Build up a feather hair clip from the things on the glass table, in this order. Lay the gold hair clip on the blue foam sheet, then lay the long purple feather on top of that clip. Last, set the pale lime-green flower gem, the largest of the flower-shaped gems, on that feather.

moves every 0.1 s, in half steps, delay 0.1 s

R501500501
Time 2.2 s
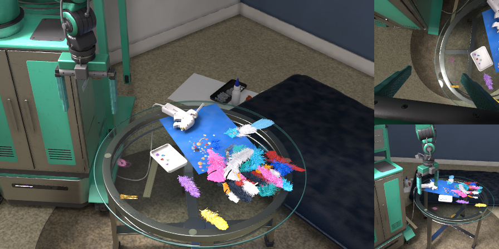C538 R434709525500600500600500496128e405541543

R506506494500492500500
R514518486500478500495
R520526477500466500500
R522530474500462500491
R524530473500462500500
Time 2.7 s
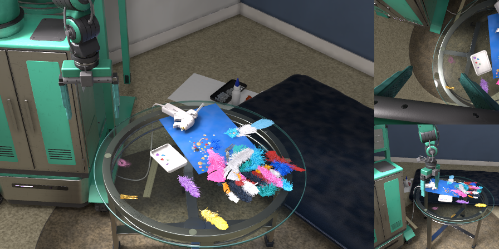C538 R437714520500600500599500517114e409546539

R524530476500464500492
R525530474499464499500
R524530473499462499492
R522530474497462500500
R524530473499462501492
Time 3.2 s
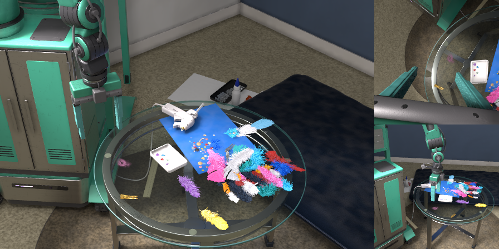C538 R443722513500600500587500549098e416555534

R524528473500464500500
R521530473500464500491
R522530474499462499500
R524530476499462499492
R524530473500462500500
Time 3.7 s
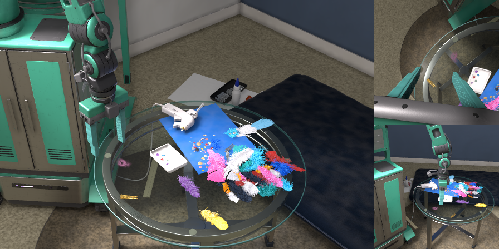C538 R449730506500600500566500575073e421563530

R524530473500462500492
R522532474499464499500
R522532474499464499491
R522532474500462500500
R522530474500462500492
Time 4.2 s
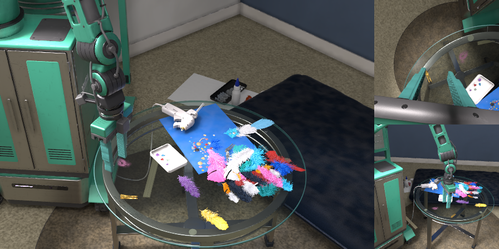C538 R455739499500600500537500593056e427573526

R522532474499462499500
R522532474497464500500
R521534476499462501500
R521534479500462500500
R518536479499470499500
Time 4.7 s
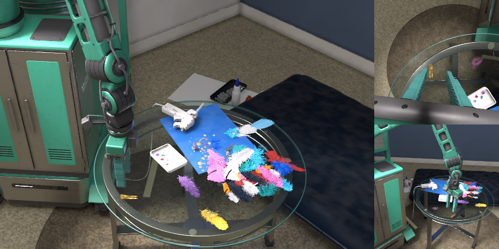C538 R460748492499600500503500600048e432584524

R517536480499480499500
R513526487499490499500
R506512494500496500500
hold
hold
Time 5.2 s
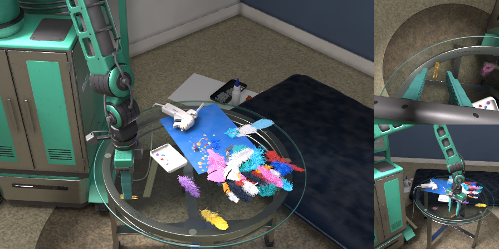C538 R462753489500600500494500600048e434590523

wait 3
R501498501
hold
hold
R500500500500500500480
R500512500500502500500
R500526500500504500500
R500530500500504500500
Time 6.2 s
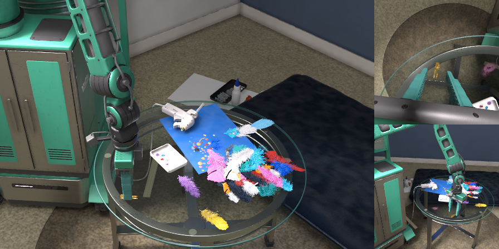C538 R462756489500600500495500600040e435592522

R500524500e508526497
R499520501
R500514500
hold
hold
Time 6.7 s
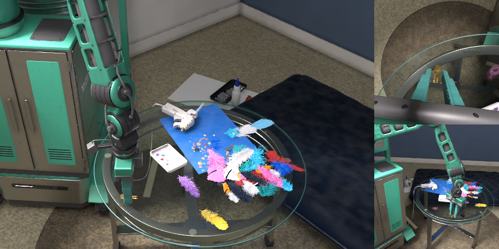C538 R462761489500600500496500600028e436596522

hold
R500500503500502500480
hold
R499500501500500500500
hold
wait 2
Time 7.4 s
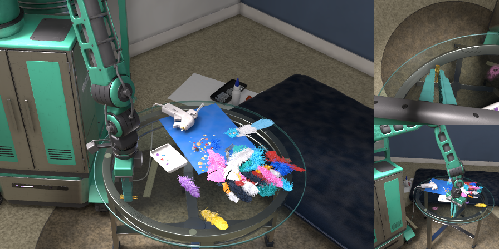C538 R462761489500600500496500600010e436596522

R501500501500500500497
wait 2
R501476501
R504452507
R519432527
R534434551
R553448574
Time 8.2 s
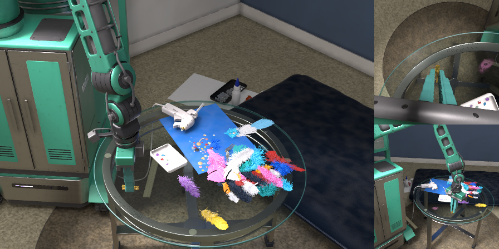C538 R466749494501600500496500600010e435586527

R562476586
R567492594
R569498595
R569500598
R568500597
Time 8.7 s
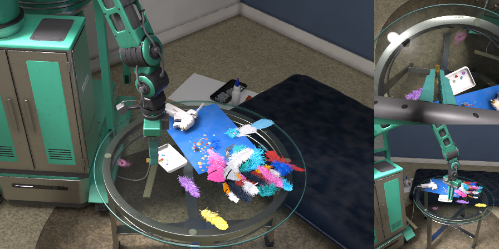C538 R483746518500600500496500600010e443584540

R569500595
R570500597
R569500595
R567498594
R569500595499498499500
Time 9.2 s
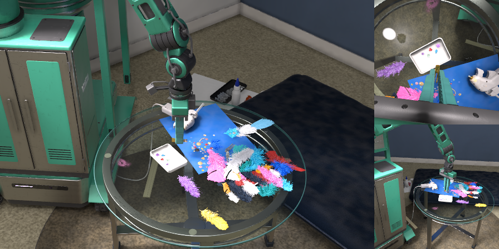C538 R501746542500600500496500600010e451587554

R569500595
R569500598
R566500593
R567506594
R563514587
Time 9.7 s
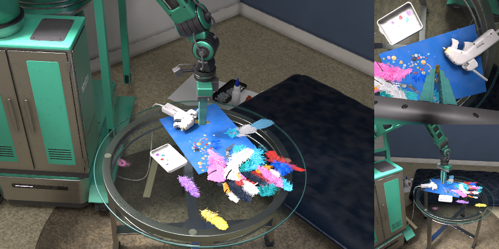C538 R519746567500600500496500600010e458594569

R552532573
R539546555
R524552532
R511550514
R503536506
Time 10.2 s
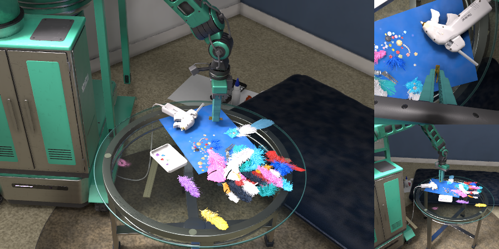C538 R528757578500600499496501600010e463608577

R500524503500500500512
hold
hold
hold
hold
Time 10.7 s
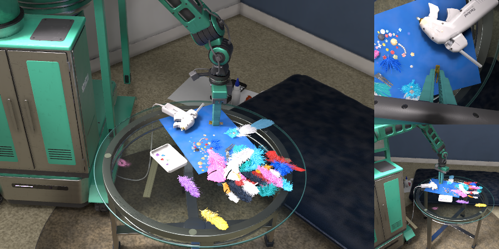C538 R528760579500600500496500600022e464611577

R500502500
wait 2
R500478500500504500500
R499454493500510500505
R493434468500522500500
R484436439500532500512
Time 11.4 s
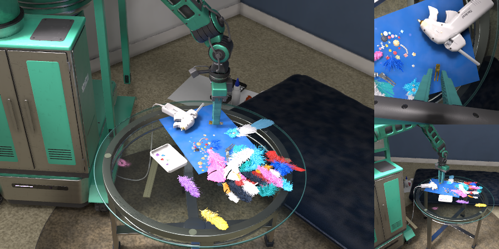C538 R528754578500600500500500600022e462604575

R476452410500538500500
R472476400500538500519
R468492387499540501500
R469496389500540500508
R469500389501540501500
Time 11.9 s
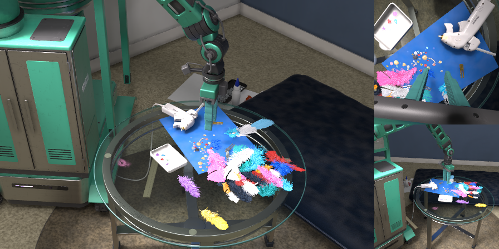C538 R521746553500600499534500594050e456597557

R469500386501540501507
R471500390499540501500
R469500389499540501506
R469500389500540500500
R471500390500538500500
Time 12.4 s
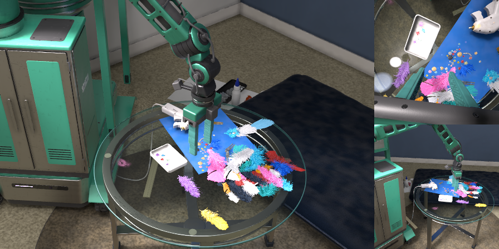C538 R512746523500600500565500576062e448598538

R472508397499536499500
R476516410499532499500
R484530439500522500500
R491536469499512501500
R496526490
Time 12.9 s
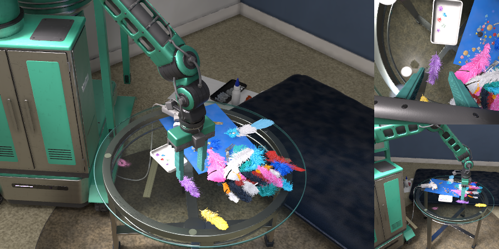C538 R506751502500600501583500556062e444605528

hold
hold
R501500501500500500500
hold
hold
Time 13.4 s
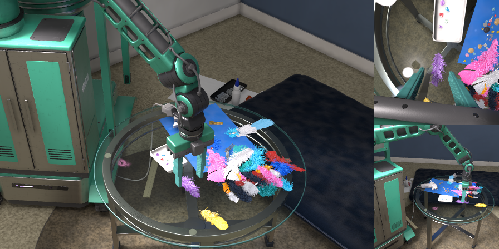C538 R506753501500600500584500555062e444606527

R500512503500500500485
R501524504500498500484
R500530506
R503524503
R501520501
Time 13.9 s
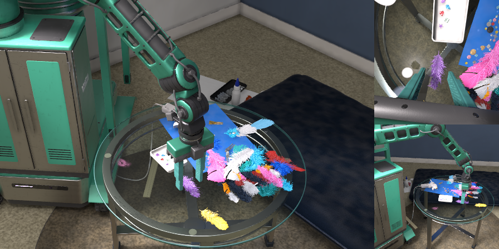C538 R506758501500600500583500555046e445611527

R499514501
R499508501
R501502501
hold
R501498501500500500481
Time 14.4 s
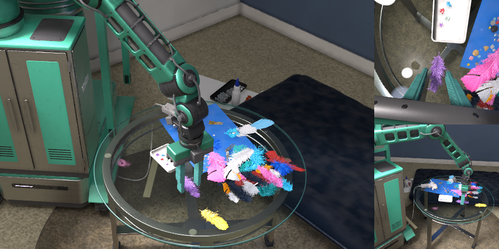C538 R506760501500600500583500555046e445613527

hold
hold
hold
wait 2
R500478500500496500500
R500456506500490500500
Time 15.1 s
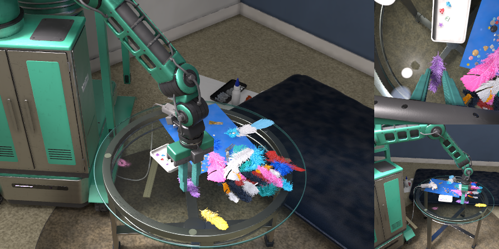C538 R506760501500600500583500555030e445612527

R507436527500482503500
R513436552501474504500
R522450578501468504500
R524472593501466504500
R528490606501464504500
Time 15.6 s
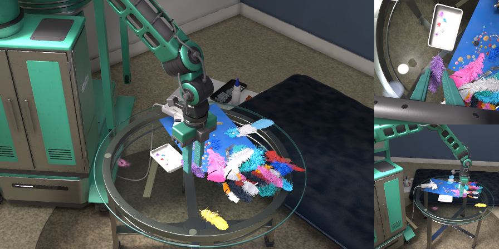C538 R510747514498600501570501572030e448600537

R529496604501466504500
R529500604503466506500
R528500606503466506500
R528500603501466504500
R529500604501466504500
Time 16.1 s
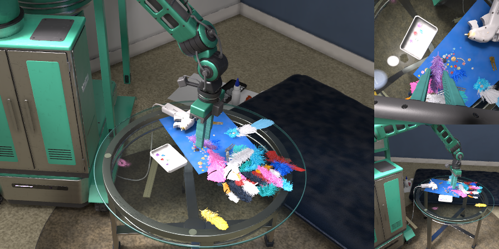C538 R517746540493600501544502590030e456600555

R529500604501466504500
R529502604503466503500
R529504602503466503500
R527512599503466503500
R524524585501470504500
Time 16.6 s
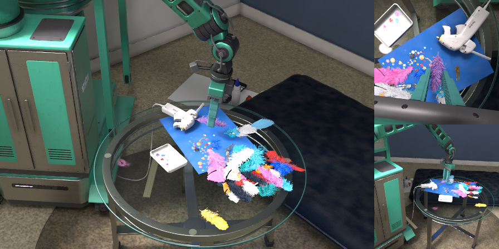C538 R525747567490599500514501599030e462605573

R518536559500476503500
R510544538501482501500
R503544517500488500500
R500536506500494500500
R501522504
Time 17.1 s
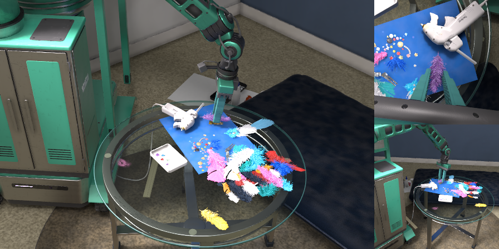C538 R528756579488599499496501600030e465615581

R501510499
hold
hold
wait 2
R500500500500500500514
hold
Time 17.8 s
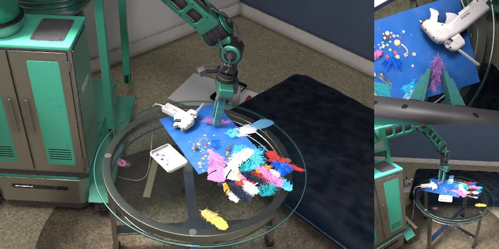C538 R528758579488599499496500600030e465616581

hold
hold
hold
hold
R500496500
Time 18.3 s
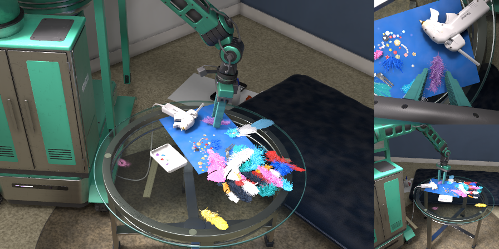C538 R528758579488599499496500600044e465616581

R499480499
R497462492500498503500
R487454465499496507497
R474462435499494510500
R467478414499494510500
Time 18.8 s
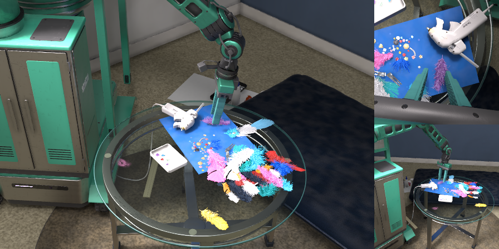C538 R526750571485599499493500600044e463610578

R464494408500494511500
R467508414500496511489
R472518428499496510500
R481530456
R491534477497498503500
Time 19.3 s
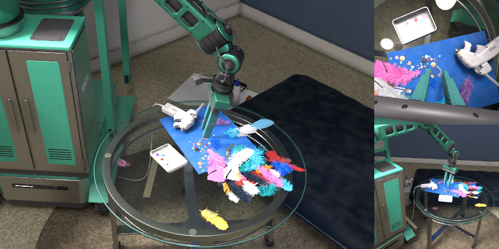C538 R518753552477597498489500599030e463613570

R497522494
R499510501
R501500501500500500500
hold
hold
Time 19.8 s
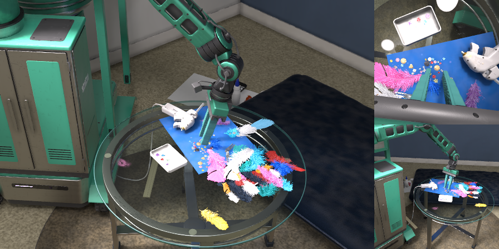C538 R517756551476597497489500599030e463616570

R501506501500500500486
R500510500
R499512501
R499510501
R503508503
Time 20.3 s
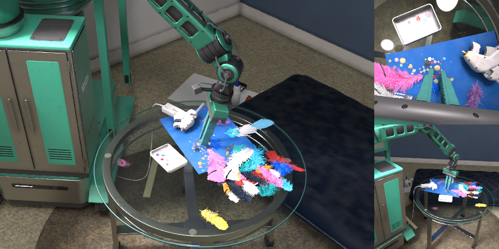C538 R517758551476597497489500599016e463618570

R507504501
R509500503
R511500503
R513502501
R513502501
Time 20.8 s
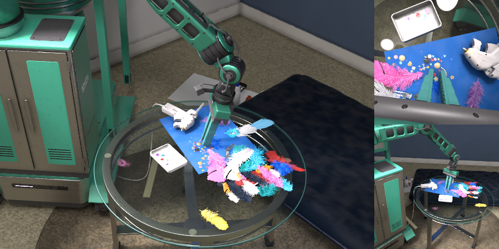C538 R519759551476597497489500599016e464621570

R514500503
R510500504
R504494501
R501490499500500500520
R506488491
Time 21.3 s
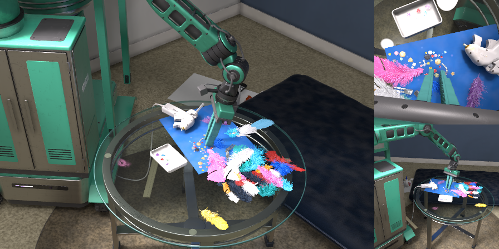C538 R521758551476597497489500599016e464622570

R510494487
hold
R503498497
hold
hold
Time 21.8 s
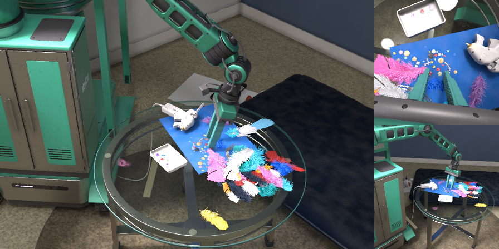C538 R523757550476597497489500599036e464623570

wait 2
R501504501
R504510501
R503510503
R503508503
R506504506
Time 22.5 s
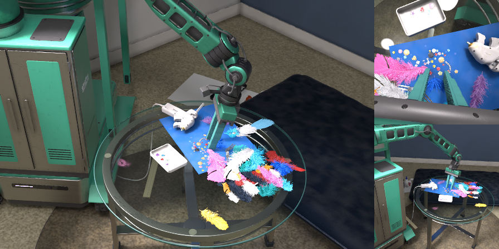C538 R523759550476597497489500599036e464625570

R509502508
R514500514
R519500518
R520500520
R519500518500500497500
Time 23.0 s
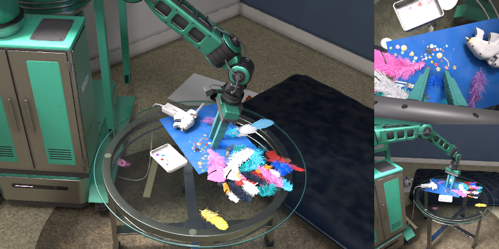C538 R526759553476597497489500599036e465630572

R504498507501500487500
R490498496501500476500
R481496487504500467500
R484496490504500467500
R490494493504500479500
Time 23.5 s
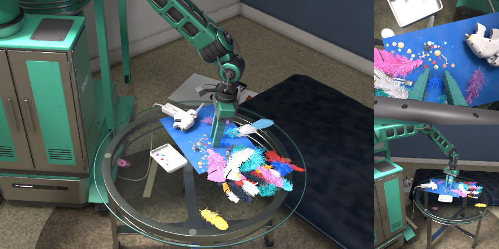C538 R526759552493600499489501599036e462612566

hold
hold
R501500501500500500485
R500500500
hold
hold
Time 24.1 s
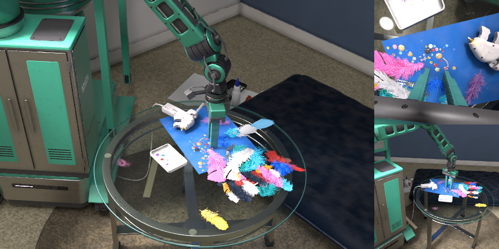C538 R525759552500600500489500599036e461609564

hold
hold
hold
hold
R501502501500500500495
R501504501
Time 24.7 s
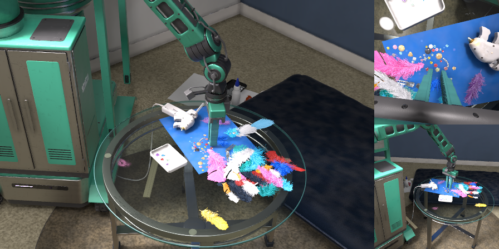C538 R525759552500600500489500599016e461609564

R500506503
R500506503
R499504501
R497502500
R497504500
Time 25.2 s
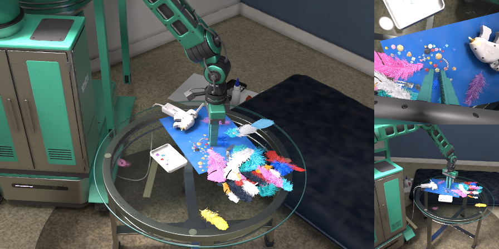C538 R525760552500600500489500599016e461610564

R499506501
hold
R500506500
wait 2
R500506500500500500484
hold
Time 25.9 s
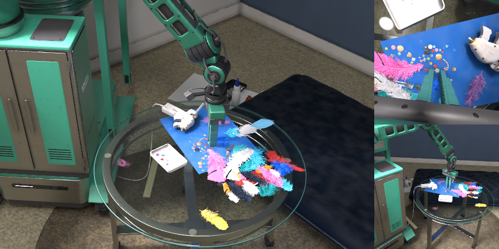C538 R525760552500600500489500599016e461610564

hold
hold
hold
hold
R499504501
R499498501
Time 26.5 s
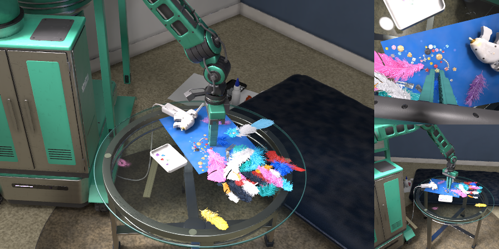C538 R525760552500600500489500599011e461610564

R499490501
R500482503
R501482501
R501488501
hold
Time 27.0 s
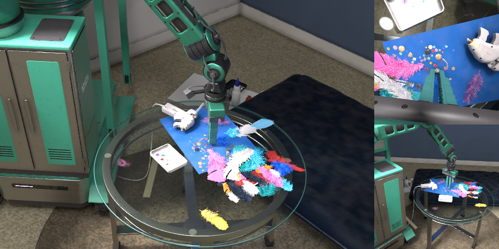C538 R524757552500600500489500599011e460608564

hold
hold
R502486510
R504472521500500503500
R512470548499500507500
R516482569499500510500
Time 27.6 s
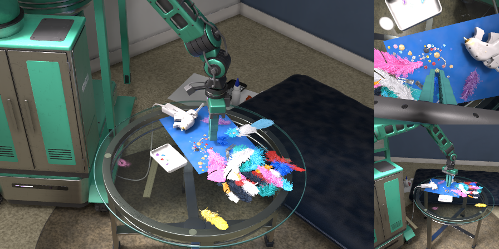C538 R525754555499600500489500599011e461605567

R518494582497500511500
R516500578499500510500
R515506568500500508500
R513510558499500507500
R509520542500500506500
